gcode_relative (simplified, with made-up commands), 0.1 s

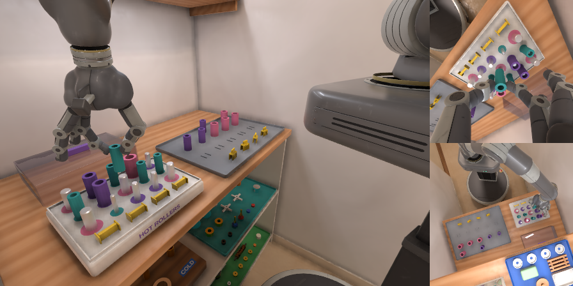R 375 491 194, 20 1 -98, 39 91 9, 18, tips 0 -23 175, 30 94 176, 0 18 178, -30 94 176. Base. Camera -97 494 392, 79 -44 -43, -49 -87 -2

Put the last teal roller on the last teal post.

G91 G1 X-7.5 Y7.1 Z-6.2 A-0.1 B0.0 C0.7 S3.1
